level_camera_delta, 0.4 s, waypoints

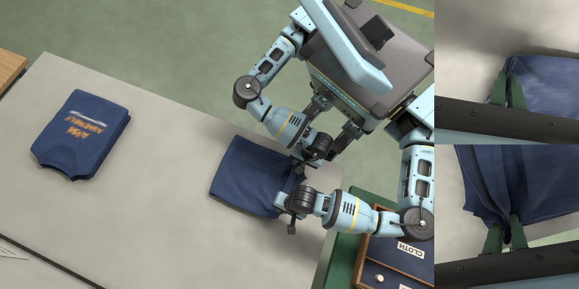R 321 1146 436, -12 99 6, -90 -14 41, 14. L 232 1116 244, -14 99 6, -90 -16 42, 5. Base. Camera 1980, 0 91 41, 100 0 0

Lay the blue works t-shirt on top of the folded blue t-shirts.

R513503494500500500528 L500500500500500500495 B500500500
